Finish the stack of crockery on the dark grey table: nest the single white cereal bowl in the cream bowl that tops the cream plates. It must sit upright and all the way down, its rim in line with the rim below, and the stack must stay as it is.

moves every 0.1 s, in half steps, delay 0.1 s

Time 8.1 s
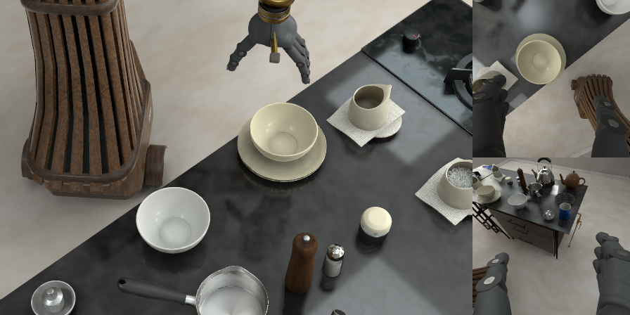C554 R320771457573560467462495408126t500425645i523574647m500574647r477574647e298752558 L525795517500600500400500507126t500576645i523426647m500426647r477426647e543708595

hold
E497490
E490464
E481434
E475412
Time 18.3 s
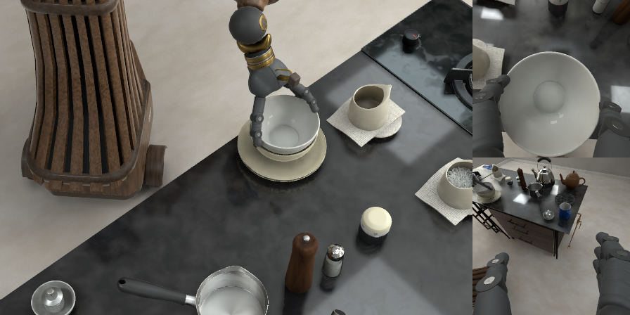C554 R320771457573560467462495408126t500425645i523574647m500574647r477574647e298752558 L535834513536586464425503433126t500579642i523431648m500418642r477420643e518754614

Li500502501
hold
hold
Lt500491504i500500499m500508504r500505503
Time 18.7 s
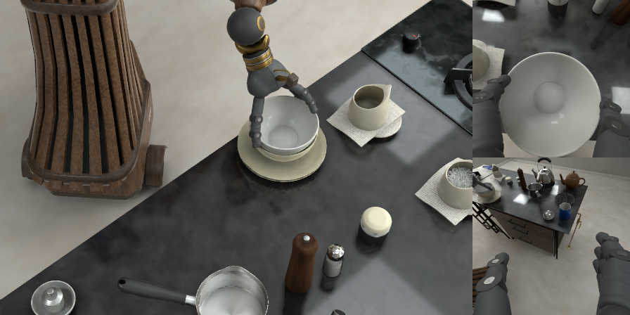C554 R319771457573560467462495408126t500425645i523574647m500574647r477574647e298752558 L534834513537585463425504433126t500580642i523432648m500419643r477421643e518754614

L501500503t500499500i500500499m500500501r500500501
Lt500501499i500498500m500499499r500499499
L500500500t500503498i500496500m500498498r500498498
Lt500504498i500495499m500497497r500497497
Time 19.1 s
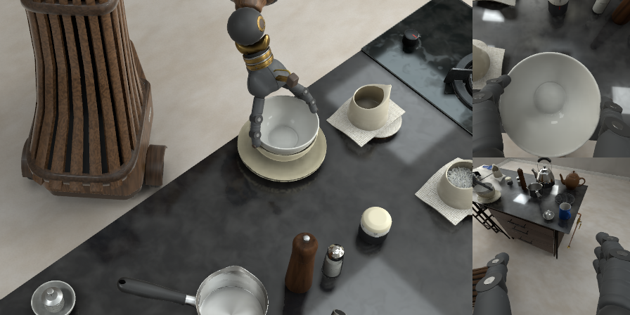C554 R320771457573560467462495408126t500425645i523574647m500574647r477574647e298752558 L535834513537585464425504433126t500582641i523432648m500417642r477418643e518754614

L500496500t500507495i500487493m500493494r500492494
L499486502t500514489i500478487m500485490r500483489
L498474503t500518485i500474484m500483488r500482489
L497460505i500479487
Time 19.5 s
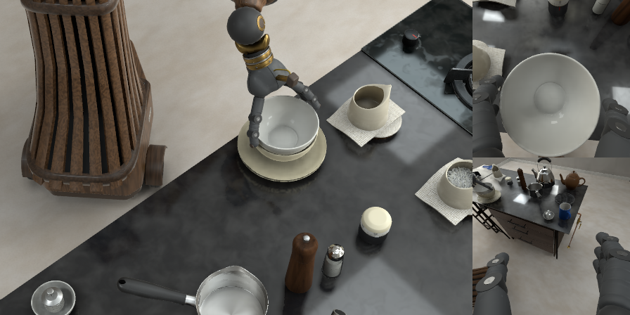C554 R320771457573560467462495408126t500425645i523574647m500574647r477574647e298752558 L534832513537585464426504433126t500590635i523415640m500407635r477407635e520752615

L495448508i500487491m500494495
L490438513t500504496
L484434518m500498498
L482442522
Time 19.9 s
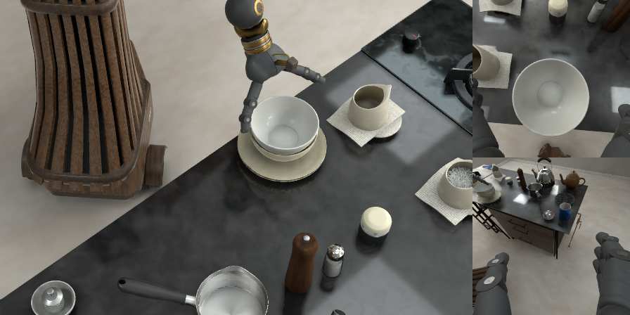C554 R320771457573560467462495408126t500425645i523574647m500574647r477574647e298752558 L533820515537585463426504433126t500602625i523398629m500400630r477397629e531738615

L483456520
L491478511
L498494503m500497498
hold
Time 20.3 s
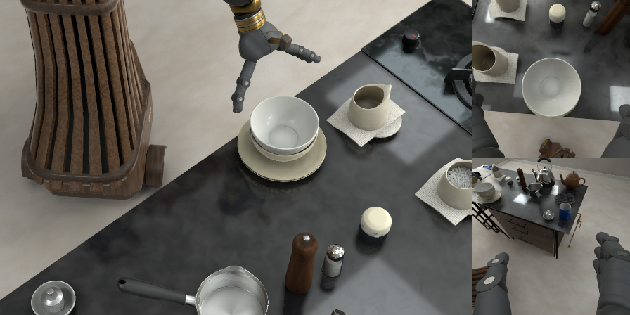C554 R320771457573560467462495408126t500425645i523574647m500574647r477574647e298752558 L530812519537585464426504433126t500602625i523398629m500400630r477397629e537727613

hold
hold
hold
hold
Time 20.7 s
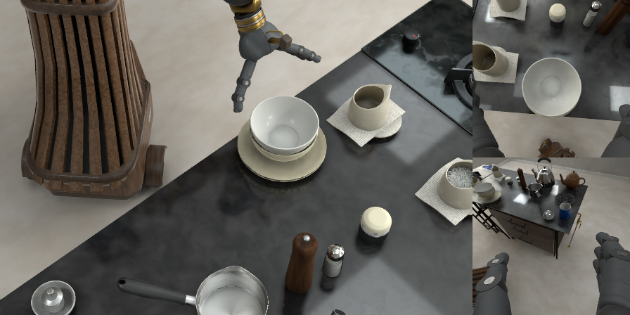C554 R320771457573560467462495408126t500425645i523574647m500574647r477574647e298752558 L530812519537585464426504433126t500602625i523398629m500397628r477397629e537727613

hold
hold
hold
hold
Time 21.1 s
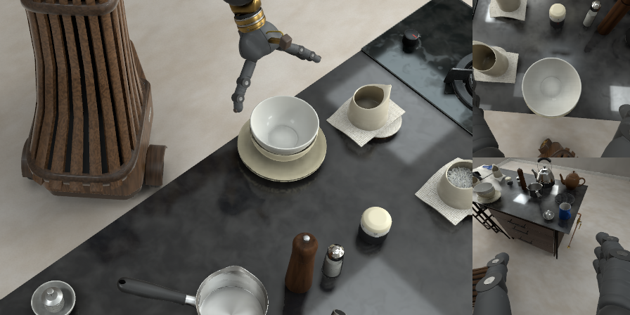C554 R320771457573560467462495408126t500425645i523574647m500574647r477574647e298752558 L530812519537585464426504433126t500602625i523398629m500397628r477397629e537727613

done
